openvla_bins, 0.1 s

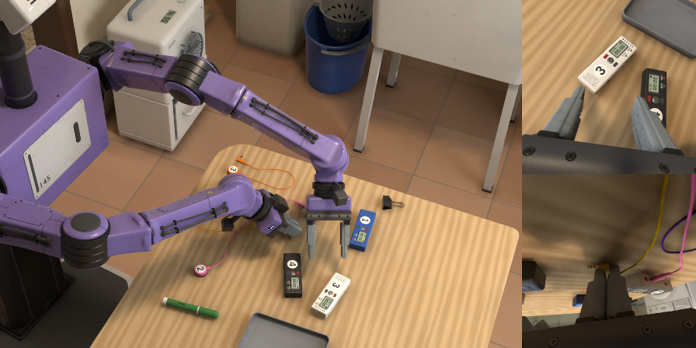R 72 123 1955, 60 39 70, -31 -70 65, 6. L 144 169 1858, 0 99 12, -100 0 -2, 60. Camera 1530, 2 -68 -73

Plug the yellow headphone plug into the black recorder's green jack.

128 123 121 128 128 128 0 128 128 128 128 128 128 163
